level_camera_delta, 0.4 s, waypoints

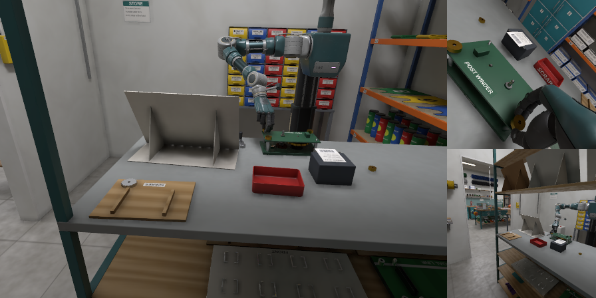R 198 373 1126, -1 100 -1, 27 0 -96, 21, tips 15 28 124, 24 64 125, 6 65 125, -10 43 56, -22 42 51. Base. Camera 455, 1 39 92, 100 -2 0

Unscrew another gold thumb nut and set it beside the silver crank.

R501499500500563500509t500495500i500505500m500506500r500499501l500500501 B500500500
